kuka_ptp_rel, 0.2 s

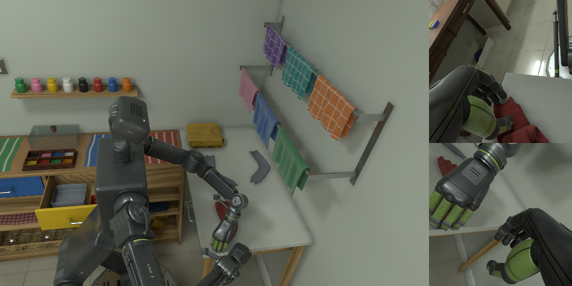R joints 51 80 -73 118 85 -23 -14, 429 -251 265, 18 18 -97, 68 68 26, 34, tips 15 22 124, 21 71 125, 4 71 125, -13 72 122, -28 74 109. L joints 64 -1 -80 61 99 -79 -82, 396 -115 188, 0 0 -100, 75 67 0, 28, tips 15 -26 124, 21 -68 125, 4 -69 125, -12 -69 122, -27 -71 109. Torso joints 426. Base. Camera 68 -898 1383, 25 76 -60, 97 -24 10

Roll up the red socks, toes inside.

R: GRIP(34.2)
L: PTP_REL {A1 0.02, A2 -0.12, A3 0.05, A4 -0.38, A5 0.03, A6 -0.09, A7 -0.27}
L: GRIP(28.2)
